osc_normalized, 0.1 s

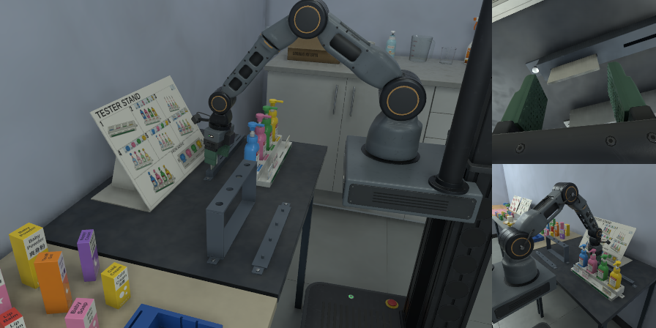R 573 -20 59, 11 -2 -99, -25 -97 -1, 66. Base. Camera 229 1121 609, 19 -88 -44, -97 -22 2

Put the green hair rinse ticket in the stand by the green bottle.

[-0.003, 0.002, -0.008, 0.000, 0.000, 0.000, -0.40, 0.000, 0.000, 0.000]
